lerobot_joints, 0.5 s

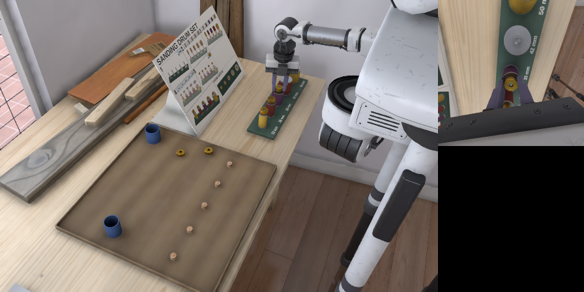R joints 102 94 -100 96 -87 80 61, 544 -436 89, 0 0 -100, -93 -38 0, 26. Torso joints 622. Base. Camera 195 713 952, 32 -63 -70, -89 -46 1
{"j1.pos": 102.5, "j2.pos": 94.4, "j3.pos": -99.9, "j4.pos": 96.3, "j5.pos": -86.6, "j6.pos": 79.8, "j7.pos": 61.1, "grip.pos": 24, "t1.pos": 622.5, "forward.pos": 0.0, "left.pos": 0.0, "turn_left.pos": 0.0}

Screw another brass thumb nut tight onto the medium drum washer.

{"j1.pos": 102.3, "j2.pos": 95.2, "j3.pos": -100.5, "j4.pos": 96.3, "j5.pos": -85.9, "j6.pos": 79.0, "j7.pos": 113.0, "grip.pos": 16, "t1.pos": 622.2, "forward.pos": 0.0, "left.pos": 0.0, "turn_left.pos": 0.0}
